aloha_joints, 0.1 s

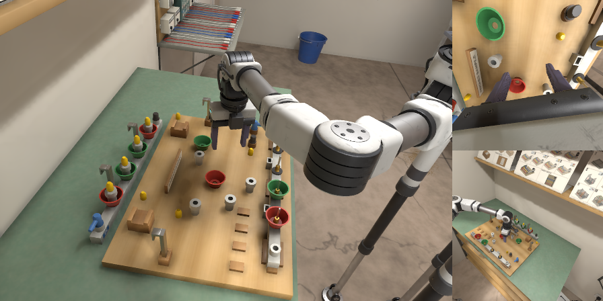R joints -50 94 93 115 87 85 2, 680 -59 106, 0 0 -100, -92 -38 0, 70. Torso joints 653. Base. Camera 638 628 652, 5 -77 -64, -99 -14 9
[-0.869, 1.646, 1.630, 2.011, 1.525, 1.490, 0.042, 0.64, 0.653, 0.000, 0.000, 0.000]

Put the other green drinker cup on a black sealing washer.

[-0.739, 1.631, 1.647, 1.856, 1.537, 1.480, 0.066, 0.64, 0.653, 0.000, 0.000, 0.000]
